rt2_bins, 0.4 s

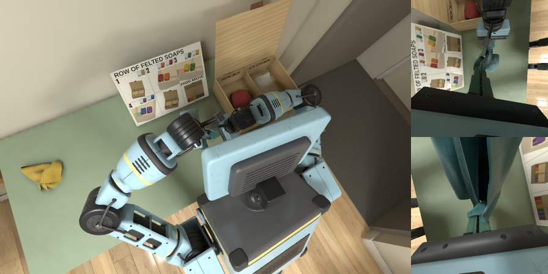R 421 -37 969, 18 41 -89, 98 -3 18, 2. L 419 66 1199, 25 -33 -91, -91 25 -34, 2. Base. Camera 225 214 1868, 22 -23 -95, -48 -87 10

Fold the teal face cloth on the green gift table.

0 132 135 121 179 120 130 246 134 95 138 130 117 120 247 128 128 128
